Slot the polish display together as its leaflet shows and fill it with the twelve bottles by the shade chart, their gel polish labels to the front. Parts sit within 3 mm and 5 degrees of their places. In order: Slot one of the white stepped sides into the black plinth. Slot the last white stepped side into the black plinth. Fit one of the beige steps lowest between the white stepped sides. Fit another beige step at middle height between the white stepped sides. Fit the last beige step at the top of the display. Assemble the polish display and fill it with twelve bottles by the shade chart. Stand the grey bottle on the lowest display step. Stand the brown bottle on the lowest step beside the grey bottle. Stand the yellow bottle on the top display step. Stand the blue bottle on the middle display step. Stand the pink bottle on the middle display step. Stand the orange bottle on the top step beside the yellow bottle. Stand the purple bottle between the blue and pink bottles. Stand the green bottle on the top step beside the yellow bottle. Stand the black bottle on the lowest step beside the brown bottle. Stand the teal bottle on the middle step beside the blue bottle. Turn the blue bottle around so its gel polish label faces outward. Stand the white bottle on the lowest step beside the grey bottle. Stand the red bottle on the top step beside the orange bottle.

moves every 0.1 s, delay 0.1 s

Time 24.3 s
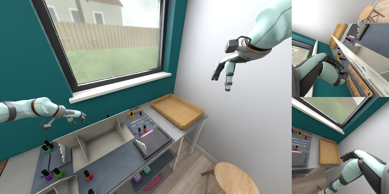C530 R568534334500600500516500599081t513490603i518589604m503590605e614514260 L397605355483596523419499442022t513478604i517443606m503443605e376532267 E509527

L451517493505500503500
L451518493505499503500
L452521493504499503500
L455525493503500503500
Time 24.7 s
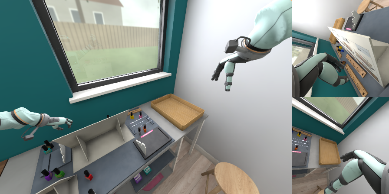C530 R568534334500600500516500599081t513490603i518589604m503590605e614514260 L375613352479593530419501441022t513478604i517443606m503443605e374536265 E509527

L461532494503500503500
L470540495
L480542496
L490536497
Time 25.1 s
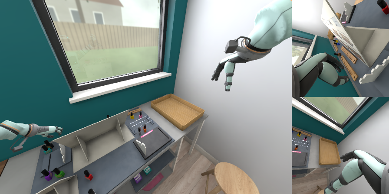C530 R568534334500600500516500599081t513490603i518589604m503590605e614514260 L356631350476591533419500441022t513478604i517443606m503443605e375549273 E509527

L497526498
L501513499
L501503499
L501499499500500500500
